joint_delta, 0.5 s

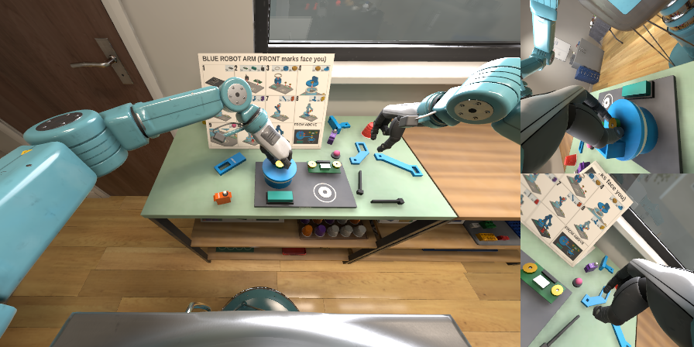R joints 84 70 -68 118 61 -72 49, 529 -320 944, 0 0 -100, 100 0 0, 17, tips 15 24 124, 16 70 125, 6 44 74. L joints 90 16 -84 79 111 -62 -83, 503 -57 884, 24 -24 -94, 65 76 -3, 11, tips 23 -29 124, 15 -65 126, 7 -45 62. Torso joints 230. Base. Camera 174 1 1274, 59 0 -80, 1 -100 0

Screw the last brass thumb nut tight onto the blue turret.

R500499500499500500500499t500500500i500500500m500499500 L533553434637359655802513t491510500i500494500m500501509 B500500500
